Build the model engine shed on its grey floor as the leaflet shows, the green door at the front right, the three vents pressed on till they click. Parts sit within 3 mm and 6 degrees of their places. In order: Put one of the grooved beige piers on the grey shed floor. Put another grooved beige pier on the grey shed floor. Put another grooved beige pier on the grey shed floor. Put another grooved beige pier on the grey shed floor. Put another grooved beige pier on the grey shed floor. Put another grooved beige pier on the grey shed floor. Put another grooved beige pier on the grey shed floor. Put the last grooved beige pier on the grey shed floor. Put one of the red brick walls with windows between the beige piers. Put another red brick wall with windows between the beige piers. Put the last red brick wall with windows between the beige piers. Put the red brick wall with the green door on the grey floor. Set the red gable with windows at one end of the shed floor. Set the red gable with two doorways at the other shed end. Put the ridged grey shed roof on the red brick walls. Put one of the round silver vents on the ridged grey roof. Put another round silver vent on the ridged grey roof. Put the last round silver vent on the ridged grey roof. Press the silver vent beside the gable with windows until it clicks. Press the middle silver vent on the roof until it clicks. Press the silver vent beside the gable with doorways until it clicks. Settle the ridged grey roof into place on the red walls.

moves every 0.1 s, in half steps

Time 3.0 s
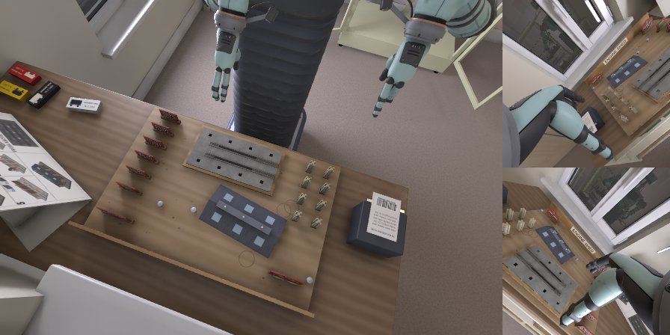C566 R489621359500600500467500406080t513490603i518589604m503590605e476618439 L570606340500600500533500594061t513511603i513411604m505463563e633599394

R499498504
hold
hold
R486488493e488496487
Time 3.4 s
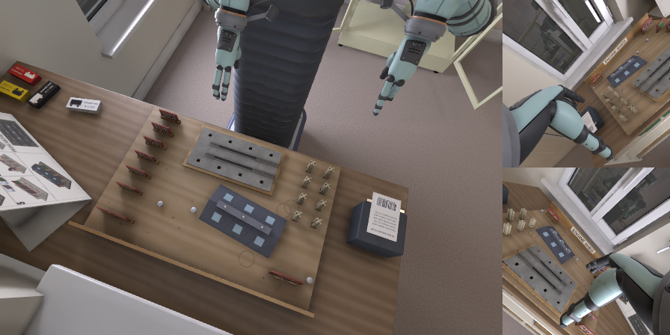C566 R489621359500600500467500406080t513490603i518589604m503590605e476618439 L570606340500600501533499594061t513511603i513411604m505463563e632599394

R473476488e467490475
R447480476e429482467
R424490463e392472464
R412496455e380460468
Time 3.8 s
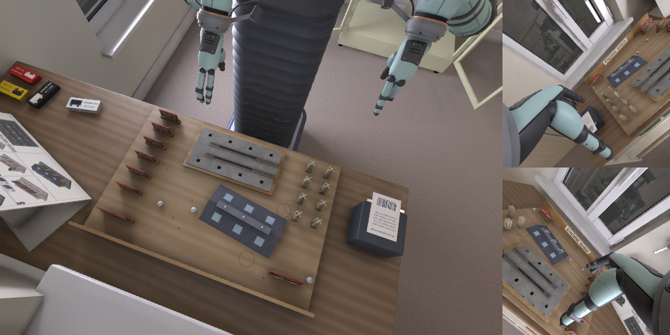C566 R479618353500600500467500406080t513490603i518589604m503590605e461614432 L570606340500600500533500594061t513511603i513411604m505463563e632599394

R407498452e411462475
R407496452e442470483
R410496454e451470484
R412496455
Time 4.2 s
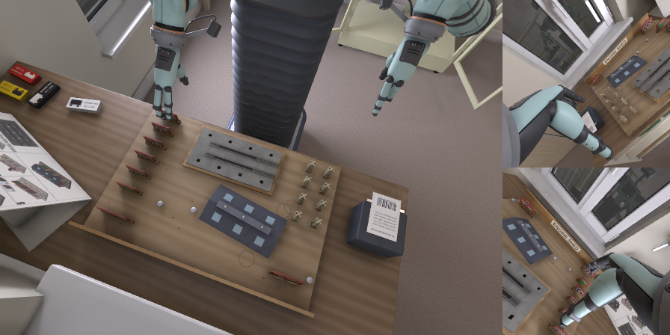C566 R458618342500600501467501406080t513490603i518589604m503590605e445606427 L570606340500600500533499594061t513511603i513411604m505463563e632599394

R410496454
R409498453
R409504453
R414518455
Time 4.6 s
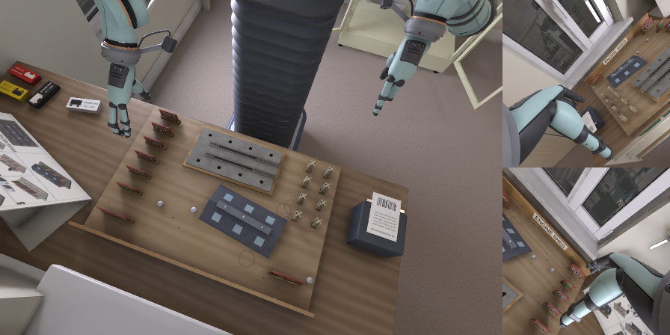C566 R438618331500600501467501406080t513490603i518589604m503590605e437598422 L570606340500600500533500594061t513511603i513411604m505463563e633599394

R420534457
R435556467
R451576477
R473586488
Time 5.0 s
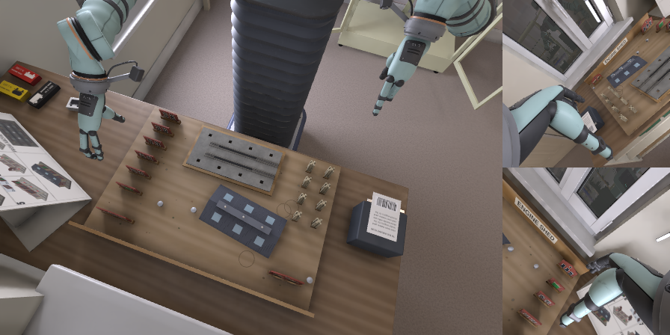C566 R424628323501600501467501406080t513490603i518589604m503590605e434592418 L570606340500600500533500594061t513511603i513411604m505463563e633599394

R489584496
R498572499
R503558503
R503532503
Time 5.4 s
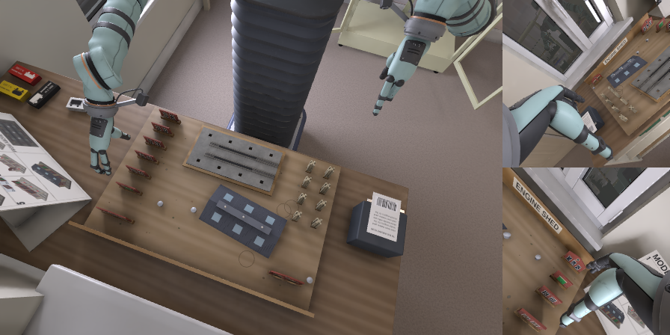C566 R422646322500600501467501406080t513490603i518589604m503590605e438593416 L570606340500600500533500594061t513511603i513411604m505463563e633599394

hold
hold
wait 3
R500496504
R502494505
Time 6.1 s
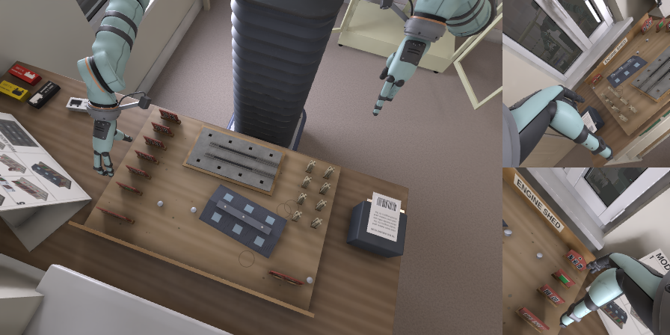C566 R422648322500600500467500406080t513490603i518589604m503590605e438594416 L570606340500600500533499594061t513511603i513411604m505463563e633599394

hold
hold
hold
L498498499
L492504488501500503500
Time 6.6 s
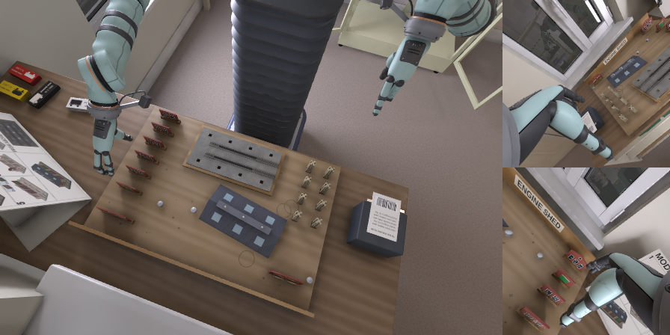C566 R422647322500600500467500406080t513490603i518589604m503590605e438594417 L570606340500600501533499594061t513511603i513411604m505463563e632599394

L481516470504498506500e483504483
L468528450507496509500e472504472
L454542429508496512500e458506463
L442552414507496511500e447506454
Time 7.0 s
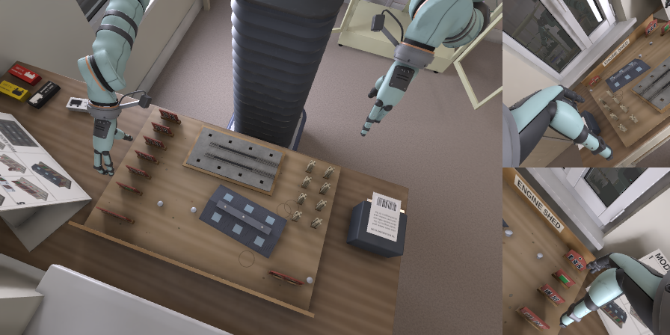C566 R422647322500600500467500406080t513490603i518589604m503590605e438594417 L563613329494600506531496595061t513511603i513411604m505463563e626600388

L432562407505496510500e438504449
L429568405e432498447
L429570410497500501500e428492448
L435566416493502497500e428488452
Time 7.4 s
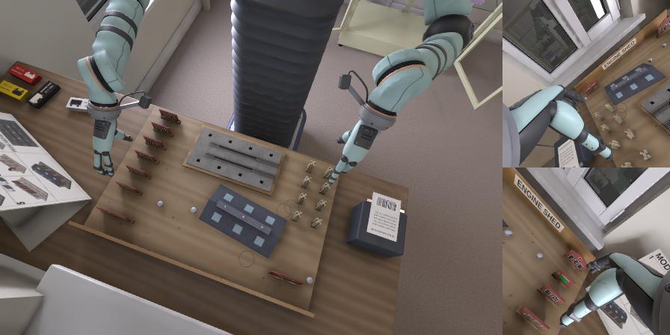C566 R422648322500600500467500406080t513490603i518589604m503590605e438594417 L548628308490599509530494595061t513511603i513411604m505463563e611600376

L445558424488502493500e431484455
L457548437486504491500e439482462
L468536450486504491500e449482470
L479524464488504491500
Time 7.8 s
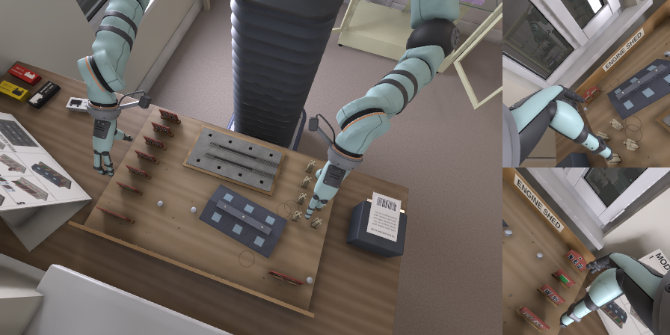C566 R422648322500600500467500406080t513490603i518589604m503590605e438594417 L538640293496600502532499595061t513511603i513411604m505463563e598596368

L489512479492504493500
L495502492
hold
hold
hold
